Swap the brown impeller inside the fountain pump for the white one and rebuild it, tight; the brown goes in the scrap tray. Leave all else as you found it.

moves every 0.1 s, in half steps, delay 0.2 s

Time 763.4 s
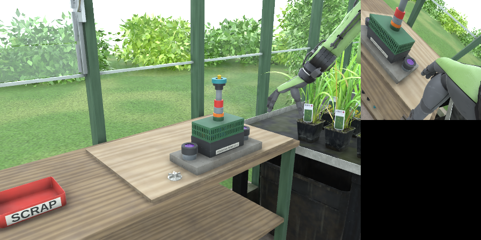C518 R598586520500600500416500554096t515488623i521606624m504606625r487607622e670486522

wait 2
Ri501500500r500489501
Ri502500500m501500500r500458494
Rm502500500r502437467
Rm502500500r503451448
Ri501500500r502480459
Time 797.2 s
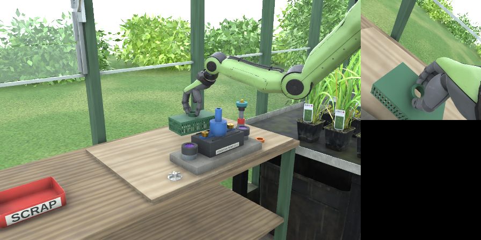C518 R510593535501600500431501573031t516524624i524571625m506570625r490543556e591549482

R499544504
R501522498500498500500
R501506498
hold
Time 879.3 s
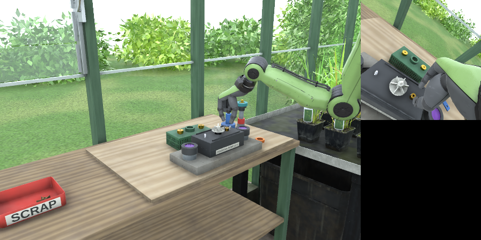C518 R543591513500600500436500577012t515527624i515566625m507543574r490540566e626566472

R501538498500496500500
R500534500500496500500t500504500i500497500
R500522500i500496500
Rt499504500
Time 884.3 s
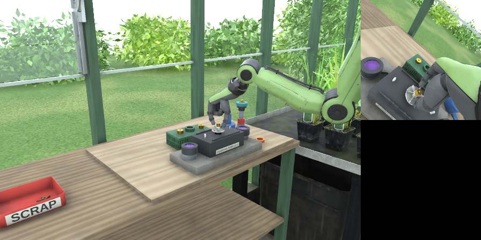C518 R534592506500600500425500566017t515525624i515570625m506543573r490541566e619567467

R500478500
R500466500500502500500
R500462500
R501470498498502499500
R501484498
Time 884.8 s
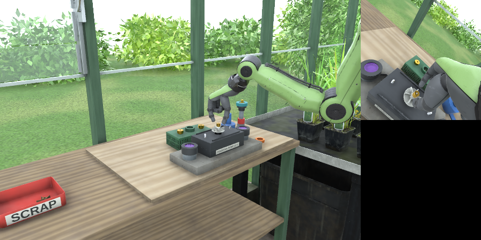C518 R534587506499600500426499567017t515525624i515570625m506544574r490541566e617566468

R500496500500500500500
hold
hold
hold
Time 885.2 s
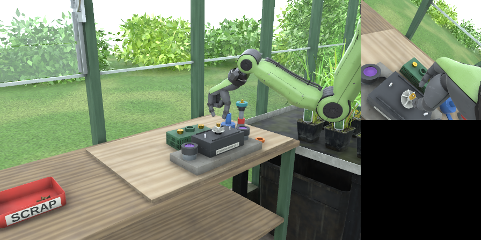C518 R534584506500600500426500567017t515525624i515570625m506544574r490541566e616566468

hold
Rt500496501i500505501m500500505
Rt500485502i502517502m499503521
Rt500473501i505528501m498525543
Rt500470498i505528497m499552543
Rt501478497i506518497m501556526
Rm502537506
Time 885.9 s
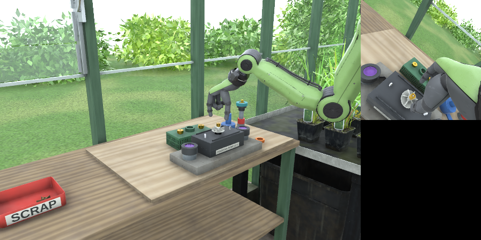C518 R534584506500600500426500567056t515504626i519594627m504557610r490541566e616566468

Rt500496499m501516500
hold
R501500504500502500500t500503501i500493501m500495500
R508504525500510500500t500512501i500484501m500488500
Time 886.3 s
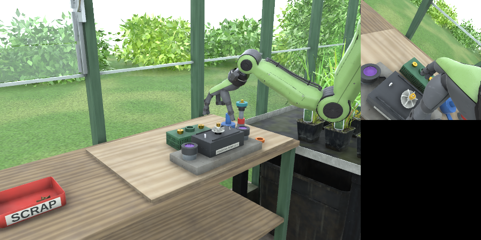C518 R534584506500600500426500567096t515488623i523606624m506605625r490541566e616566468

R515508550500520500500t500511501i500485501m500488500
R523514573500530500500t500512500i500488500m500488500
R529516589500536500500t500511500i500488500m500488500
R531518598500538500500t500512500i500488500m500488500
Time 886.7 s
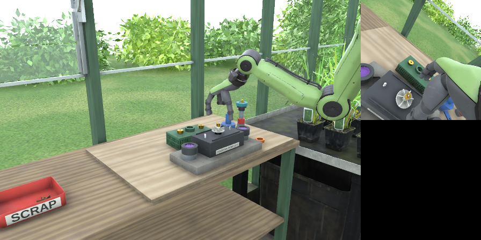C518 R536585513500600500433500575077t515499625i523590625m506594625r490541566e618564474

R532518600500538500500t500512500i500488500m500488500
R534518603500538500500t500511500i500494500m500488500
R534516603502536501500t500510500i500495500m500495500
R535516605502534501500t500508500i500496500m500495500
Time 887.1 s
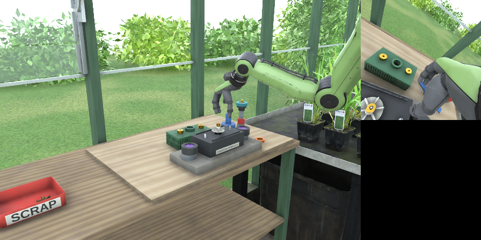C518 R542590533500600499456500590047t515514625i523575625m506578625r490541566e620559485

R536518603500532500500t500502499m500497499
R530514587500526500500t500501500m500497500
R523510567500518500500t500504499i500498499m500498499
R515504537502510501500t501511498i500495499m500496499r500500497
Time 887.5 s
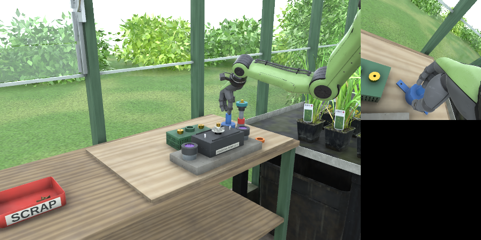C518 R549594555500600500480500598034t515522624i523570625m506571625r490541566e618552494

Rt500501500i500499500m500499500r500499500
Ri500502501m500501501r500500501
R502498499
hold
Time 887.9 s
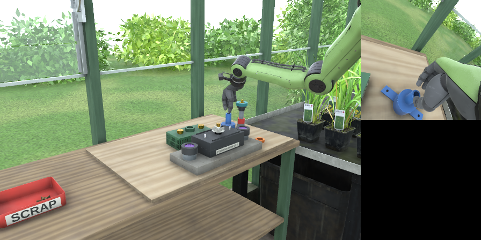C518 R551595562500600500486500599026t515527623i523568625m506569625r490540565e617551496

hold
R500516500500498500500
R501530498500494500500
R499536498500492500500
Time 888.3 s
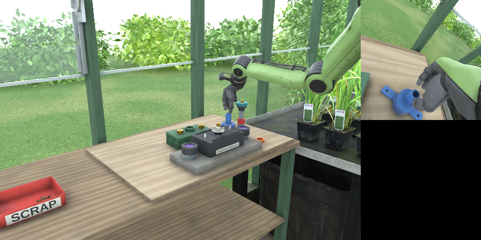C518 R552595562500600500485500599031t515524624i523570626m506570625r490540566e618551496

R498532499500494500500t500504500i500495500m500496500
R500522500500496500500i500494500m500495500
R500512500t500504500i500494500m500495500
Rt500504500i500494500m500495500
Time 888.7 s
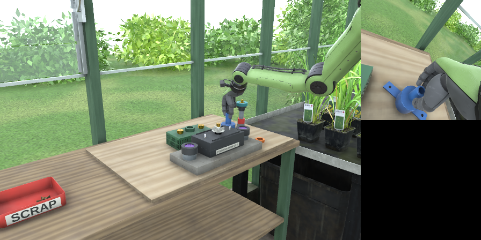C518 R551602562500600500481500598025t515527624i523566626m506567625r490540566e617552494

Ri500494500m500495500
R501500498t500499500i500499499m500497500
Rt501510498i499495498m500496498r500500499
Rt502521493i499490496m500492496r500500497
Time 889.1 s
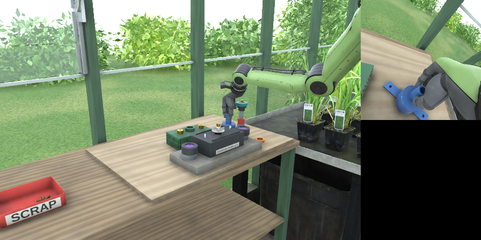C518 R551603562500600500481500598020t515527625i524562626m506562626r490540566e617552494

Rt503529489i498486495m500489494
Rm500488494r500500497
Ri497485495m499487494r500500497
Rr500500497
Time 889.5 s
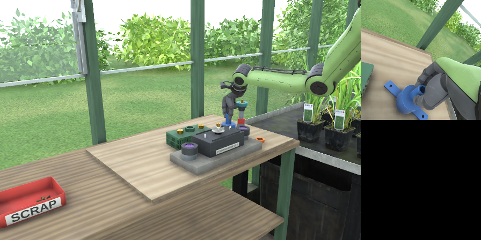C518 R551603562500600500481500598016t515531624i524561625m506562625r490541563e618552494

Rr500500497
R500496500
R501478498500504500500r500501497
R498456493500506500500
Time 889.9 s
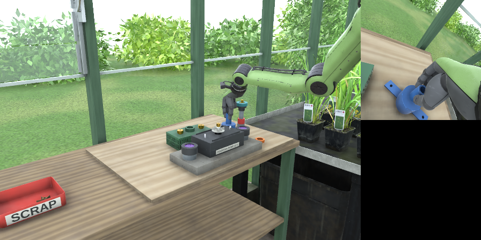C518 R551602562500600500481500598016t515531624i524561626m505562625r490541559e618552494

R492438477
R487432459501498498500r500501499
R481428443499492498500
R476428431499486498500
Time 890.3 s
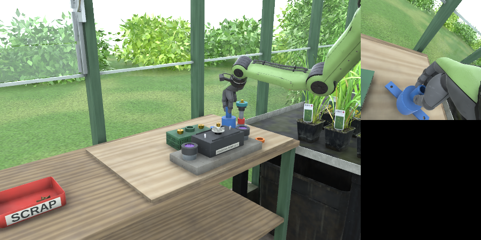C518 R550591557500600500483500599016t515531624i524561626m505562625r490542557e619552495

R473430424501482498500
R474434422501478498500
R471440417499474498500
R470450415499470498500
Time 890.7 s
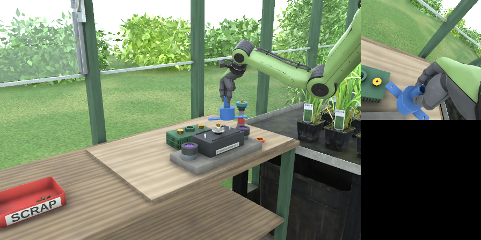C518 R546576542501600501471500596016t515531624i524561626m505562625r490542557e617554492

R470464415500466500500
R472476415500464500500
R473486418501464498500
R474494420499464498500
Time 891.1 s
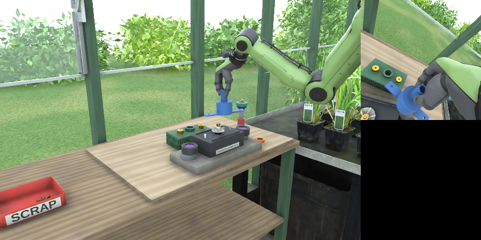C518 R540568525501600501449500586016t515531624i524561626m505562625r490542557e613558485

R474500422501464498500
R476506429500466500500
R483522450500476500500
R491536473498486499500
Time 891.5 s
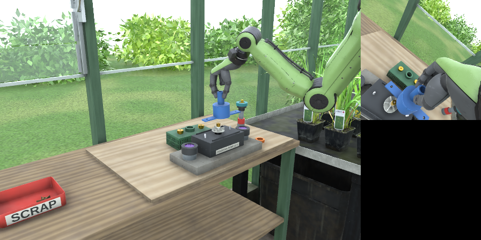C518 R535568509502600502428500570016t515531624i524561626m505562625r490542557e609562474

R497530489
hold
Rt501526490r499501499
hold
